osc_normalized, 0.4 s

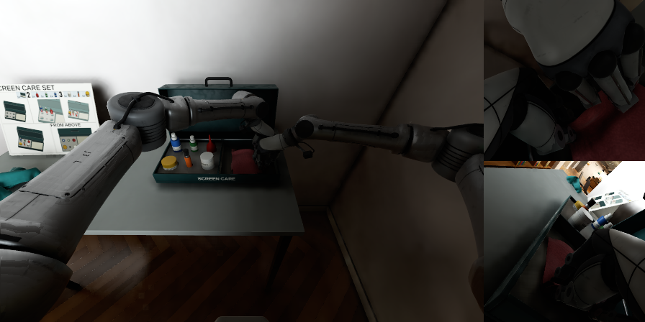R 652 -80 39, 14 18 -97, 0 98 18, 0, tips 17 39 135, 27 54 136, 7 55 137, -11 47 60. L 740 -82 38, 14 17 -98, 0 98 18, 0, tips 16 -36 134, 27 -51 135, 7 -53 136, -11 -47 60. Base. Head 0 42. Camera 141 -2 523, 74 0 -67, 0 -100 0

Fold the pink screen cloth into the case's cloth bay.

[-0.004, -0.005, 0.001, -0.025, 0.001, 0.003, 1.00, -0.009, -0.056, 0.037, 0.016, 0.037, 0.020, 0.006, 0.040, 0.021, 0.000, -0.002, 0.007, 0.001, 0.002, 0.004, -0.013, 0.001, 0.001, 1.00, -0.012, 0.045, 0.030, 0.014, -0.041, 0.019, 0.006, -0.042, 0.020, 0.000, 0.000, 0.010, 0.000, 0.000, 0.000, 0.000, 0.000]
